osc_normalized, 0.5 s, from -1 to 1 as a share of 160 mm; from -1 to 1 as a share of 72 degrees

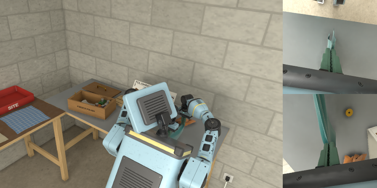R 573 30 145, 1 0 -100, 10 100 0, 2. L 367 54 143, 0 0 -100, 10 99 0, 2. Base. Camera -804 -409 1137, 75 45 -48, 54 -84 6

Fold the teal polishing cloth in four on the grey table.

[0.000, 0.000, 0.000, 0.000, 0.000, 0.000, 0.91, 0.000, 0.000, 0.000, 0.000, 0.000, 0.000, 0.92, 0.000, 0.000, 0.000]
